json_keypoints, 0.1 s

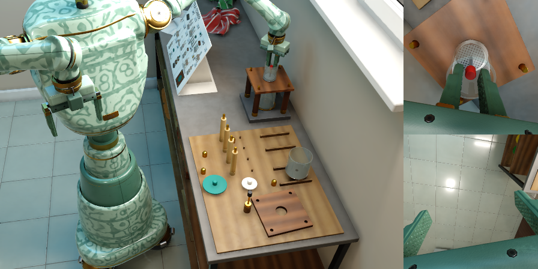R 430 -180 540, 1 -1 -100, 0 100 -1, 110. L 165 719 241, 0 1 -100, -92 -39 -1, 21. Base. Camera 1282 -358 1314, -59 39 -70, 53 85 3
{"right": {"points": [428.7, -179.6, 659.6, 429.9, -245.2, 540.0, 429.8, -115.2, 539.3]}, "left": {"points": [165.0, 717.0, 361.3, 146.6, 710.6, 241.2, 184.0, 726.5, 241.5]}, "base": [0.0, 0.0, 0.000]}

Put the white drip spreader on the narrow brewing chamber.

{"right": {"points": [428.8, -180.0, 659.6, 430.0, -245.6, 539.9, 429.8, -115.6, 539.3]}, "left": {"points": [166.4, 714.0, 393.6, 147.8, 707.6, 273.5, 185.6, 723.4, 273.8]}}
